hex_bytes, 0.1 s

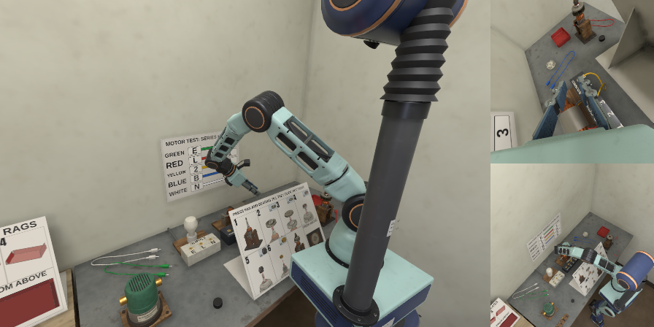R 55 470 941, 62 68 38, 35 19 -92, 29. Base. Camera 671, 1 34 94, 100 -2 0

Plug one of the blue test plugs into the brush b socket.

8567CA7F07C272F86EC9F800800800
